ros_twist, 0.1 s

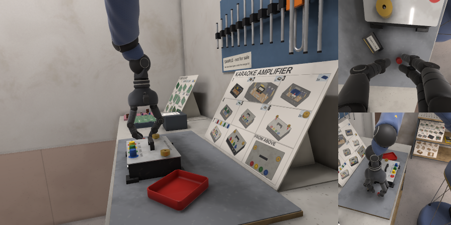R 685 119 51, 0 1 -100, -96 26 1, 22, tips 0 -21 176, 15 26 180, -15 22 178. Base. Camera 419 -614 252, 45 88 -16, 88 -46 -7

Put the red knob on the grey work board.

twist: {linear: {x: -0.059, y: -0.090, z: 0.134}, angular: {x: 0.00, y: 0.00, z: 0.00}}
gripper: {position: 0.022}
thumb: {thumb_x: 0.000, thumb_y: 0.000, thumb_z: 0.000}
index: {index_x: 0.000, index_y: -0.029, index_z: -0.005}
middle: {middle_x: 0.000, middle_y: -0.010, middle_z: 0.005}
cmd_vel: {linear: {x: 0.000, y: 0.000}, angular: {z: 0.00}}
